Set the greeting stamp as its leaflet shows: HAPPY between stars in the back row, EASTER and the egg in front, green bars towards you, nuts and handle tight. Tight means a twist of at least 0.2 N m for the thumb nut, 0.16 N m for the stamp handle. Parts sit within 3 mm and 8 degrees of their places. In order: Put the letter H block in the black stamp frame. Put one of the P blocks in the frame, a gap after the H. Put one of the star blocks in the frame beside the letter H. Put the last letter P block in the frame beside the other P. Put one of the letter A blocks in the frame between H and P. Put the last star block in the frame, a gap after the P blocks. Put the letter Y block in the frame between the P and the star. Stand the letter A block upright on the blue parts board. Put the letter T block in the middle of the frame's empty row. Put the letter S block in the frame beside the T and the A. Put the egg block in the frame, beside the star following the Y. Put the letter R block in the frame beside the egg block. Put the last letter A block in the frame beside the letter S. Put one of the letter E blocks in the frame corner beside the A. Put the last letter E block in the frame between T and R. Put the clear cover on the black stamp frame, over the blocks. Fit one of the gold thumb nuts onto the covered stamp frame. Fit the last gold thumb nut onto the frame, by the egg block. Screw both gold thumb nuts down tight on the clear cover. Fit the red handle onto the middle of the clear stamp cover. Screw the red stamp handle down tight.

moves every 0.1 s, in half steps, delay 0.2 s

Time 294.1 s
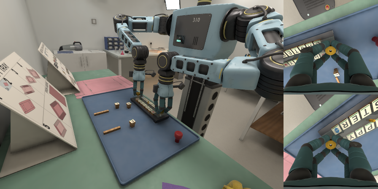C526 R500577416500600500498500400002t519491631i519509631m481508631r481492632e469490478 L528577373500600500522500403000t519507631i519492631m481491632r481509632e580515318

R502500502500640500500t500515492i500477487m500475485r500525486 L502498502500638500500t500477485i500534475m500535476r500464474
R502500502500652500500t500524484i500466474m500463472r500537473 L502498502500650500500t499475483i500537470m500535472r500464471
R502498502500656500500t500525483i500465471m500462469r500538470 L502496500500656500500t499478485i500535472m500533474r500465472
R502498502500658500500t499522486i500468474m500465471r500535472 L502498500500658500500e485470496
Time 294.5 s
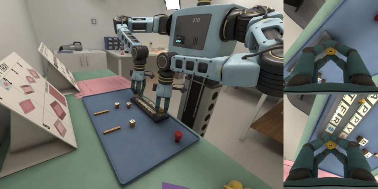C526 R500577416500600500449500414000t519494630i519505630m481506631r481495630e469492479 L528578373500600500471500404000t519503629i519496630m481497629r481504630e578512317

R502498502500658500500m500464471 L502498500500658500500
R502498502500660502500i500467473 L502498500500658500500
R502498502500660502500e503520508 L502498500500658502500
R500498500500660502500t499521486m500463470 L502498500500658502500i500536471
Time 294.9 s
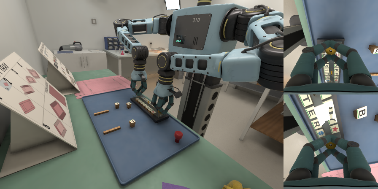C526 R500577416501600500402501483000t520497629i519504630m481504631r481498630e469496481 L528578373500600500409500459000t519502629i519495631m481498629r481504630e576508316

R500498502498658502500 L502498500500658502500i500536470
R500498502498658500500m500463469 L502498500500658500500r500464470e486472500
R500498502500660500500 L502498500498658500500m500530476
R500498502500660500500i500465472 L502498500498658500500t499482488
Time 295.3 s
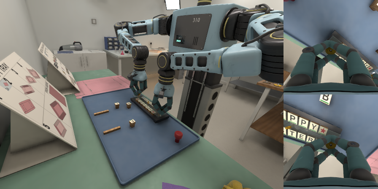C526 R500577416500600500423500564000t520497629i519504630m481505631r481499629e470500483 L528577373500600500409500542000t519500627i519494631m481499628r481505631e575504316

R500498502500660500500 L502498500500658500500r500462469
R502498502500660500500e505522507 L502498500500658500500e486468504
R502498502500658500500 L502500500500658500500
R502498502500658500500 L500500502500658500500i500538469
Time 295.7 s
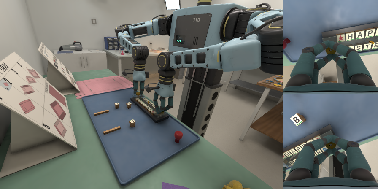C526 R500577416500600500499500600000t520498628i519504630m481506632r481498630e471504485 L528577373500600500473500596000t519499627i519493631m481501627r481506631e573500316

R502498502500658500500 L502500502500658500500
R502500502500660500500i500464471 L502500502500658500500
R502500502500660500500t499518488e509526507 L502500502500658500500
R502498502500660500500 L502500502500658500500m500528478
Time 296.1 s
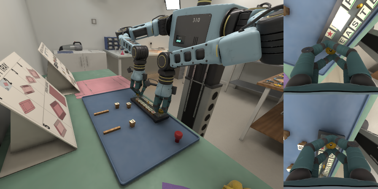C526 R500577416500600500576500565000t520500627i519505631m481507632r481498630e472508486 L528577373500600500556500583000t519498626i519492632m481501627r481507632e571495316

R502498502500658500500i500464470 L502500502500658500500
R502500502500656500500 L502500502500656500500r500460467e485472506
R502500502500644500500r500532473 L502500502500644500500
R502498502500626500500e509518505 L502500502500624500500
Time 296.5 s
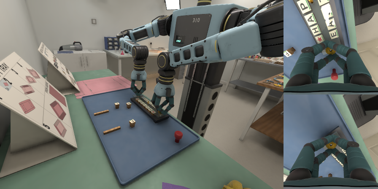C526 R500577416500600500599500484000t520500627i519506631m481505631r481500629e473512487 L528577373500600500599500512000t519498626i519491632m481501626r481508632e569492317

R502498500500586500500 L502498502500586500500
R504500500500548500500
hold
Rt499516491i500465473m500463471r500529477
